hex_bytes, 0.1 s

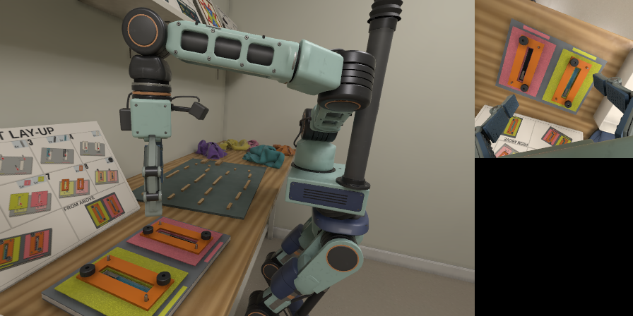R -144 191 422, 1 100 1, 27 1 -96, 138. Base. Camera 359, 2 24 97, 100 -6 0

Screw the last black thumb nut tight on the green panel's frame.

done
